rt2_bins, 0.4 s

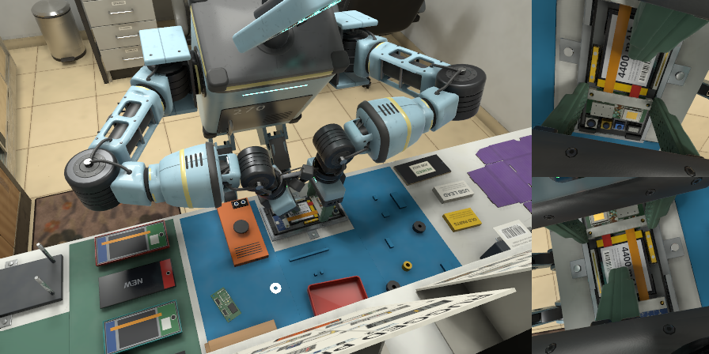R 418 -21 32, -2 50 -87, 100 3 0, 0. L 422 40 28, -1 -1 -100, -100 -2 1, 70. Base. Camera 883 -269 770, -60 22 -77, 30 95 4

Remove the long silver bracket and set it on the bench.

0 128 128 128 128 128 128 254 128 128 131 128 128 128 117 128 128 128
